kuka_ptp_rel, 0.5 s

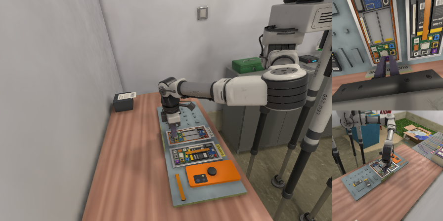R joints -61 94 100 112 90 80 127, 695 47 52, 0 0 -100, -4 100 0, 11. Torso joints 688. Base. Camera 750 642 544, -5 -85 -53, -99 12 -11

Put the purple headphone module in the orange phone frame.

PTP_REL {A1 -0.44, A2 -0.55, A3 0.63, A4 -2.55, A5 0.03, A6 -0.43, A7 3.51}
GRIP(8.3)
